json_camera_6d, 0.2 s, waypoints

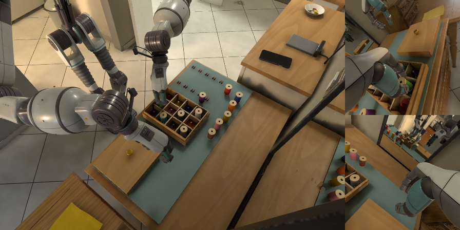R -58 127 763, 0 51 86, 89 40 -24, 42, tips 21 27 153, 30 89 154, 6 89 154. L -58 -83 991, 4 53 85, -13 -84 53, 23, tips 22 -36 154, 30 -79 155, 6 -80 156. Camera 899, -1 -52 -85
{"right": {"position": [-0.058, 0.127, 0.763], "rotation": [0.461, -0.761, 0.455, 0.887, 0.395, -0.238], "gripper": 0.042, "thumb": [0.021, 0.027, 0.153], "index": [0.030, 0.089, 0.154], "middle": [0.006, 0.089, 0.154]}, "left": {"position": [-0.058, -0.083, 0.991], "rotation": [-0.991, 0.128, -0.034, -0.127, -0.836, 0.533], "gripper": 0.023, "thumb": [0.022, -0.036, 0.154], "index": [0.030, -0.079, 0.155], "middle": [0.006, -0.080, 0.156]}}

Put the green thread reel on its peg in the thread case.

{"right": {"position": [-0.058, 0.126, 0.763], "rotation": [0.461, -0.761, 0.455, 0.887, 0.395, -0.238], "gripper": 0.042, "thumb": [0.022, 0.027, 0.153], "index": [0.030, 0.089, 0.154], "middle": [0.006, 0.090, 0.154]}, "left": {"position": [-0.058, -0.075, 1.004], "rotation": [-0.991, 0.130, -0.033, -0.127, -0.836, 0.534], "gripper": 0.008, "thumb": [0.022, -0.046, 0.152], "index": [0.030, -0.076, 0.154], "middle": [0.007, -0.075, 0.154]}}
